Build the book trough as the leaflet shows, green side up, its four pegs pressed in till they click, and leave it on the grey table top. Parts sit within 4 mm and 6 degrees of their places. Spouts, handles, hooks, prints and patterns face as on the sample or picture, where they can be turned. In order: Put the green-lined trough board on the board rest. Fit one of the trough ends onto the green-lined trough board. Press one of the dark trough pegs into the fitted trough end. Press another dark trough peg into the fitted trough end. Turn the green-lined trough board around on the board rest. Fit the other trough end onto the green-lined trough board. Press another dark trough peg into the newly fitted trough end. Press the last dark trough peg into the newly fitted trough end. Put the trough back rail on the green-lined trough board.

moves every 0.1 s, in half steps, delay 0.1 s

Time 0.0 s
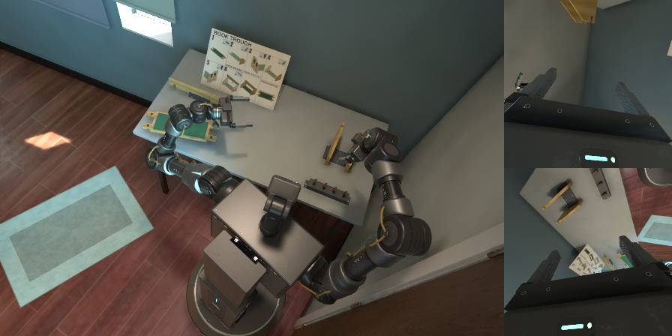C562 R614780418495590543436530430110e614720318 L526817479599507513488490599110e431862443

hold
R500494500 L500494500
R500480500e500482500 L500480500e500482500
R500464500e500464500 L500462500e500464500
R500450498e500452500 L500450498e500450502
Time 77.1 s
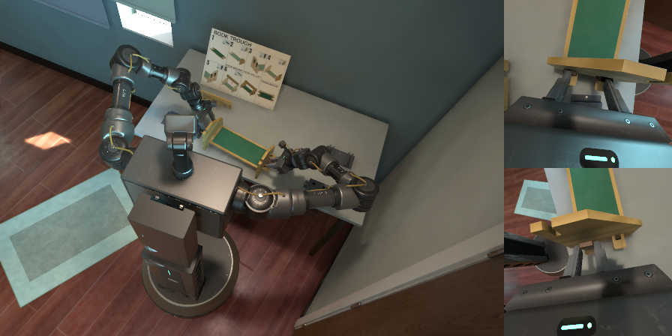C562 R552872449446579530549500587022e624795380 L483877497542587477451500413060e401782503

hold
R500500500
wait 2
R498502502
R498504504
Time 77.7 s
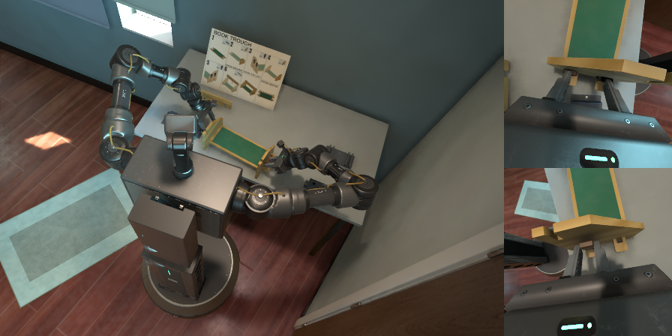C562 R551872449446579530549500587022e624795382 L483877497542588477451500413060e401782503

R493508505
R491510505
R494516503
R498522502498500498500
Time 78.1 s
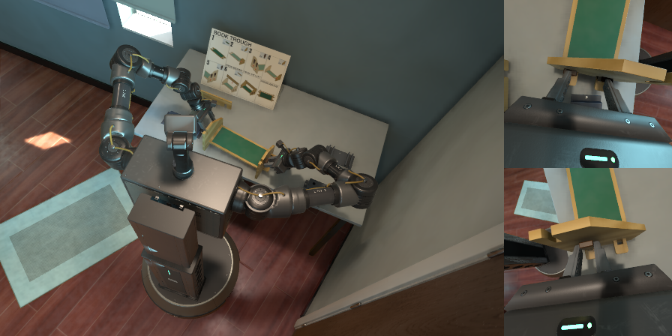C562 R550873450446579530549500587022e623796383 L483877497542588477451500413060e401782503

R498528502498502496500
R500528502498502496500
R500526500498500498500
R500532500498500498500
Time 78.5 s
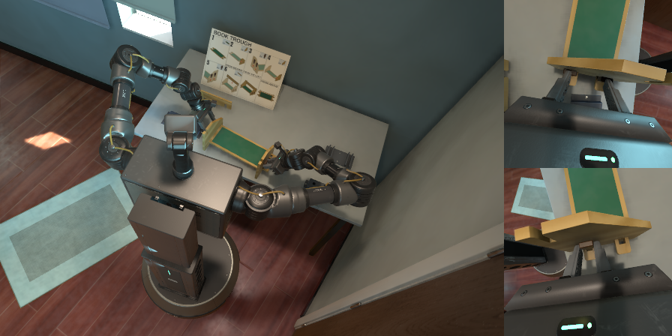C562 R550877450448580530549500587022e623798385 L483877497542588477451500413060e401782503

R500530502
R500534500
R500534502
R500522502 L500504502
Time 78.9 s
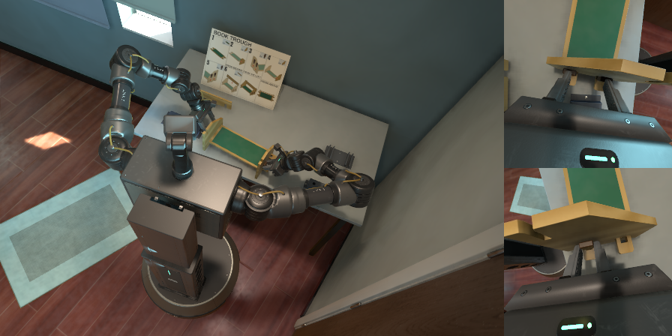C562 R550881450448580530549499587022e623800386 L483877496542588477451501413060e402782503

R500514500
R500504500
R500502500
hold
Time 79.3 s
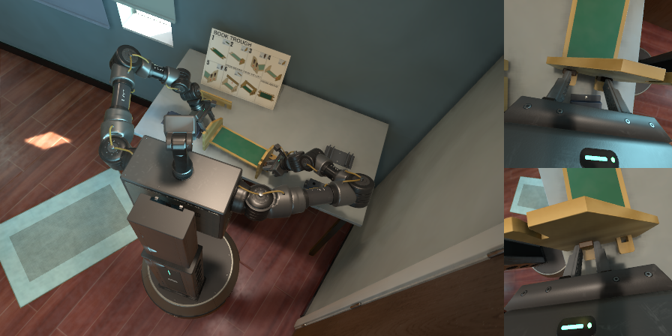C562 R550881450448580530549500587022e623800386 L483877496542588477451500413060e401782503

hold
R500502500498500498514
hold
hold
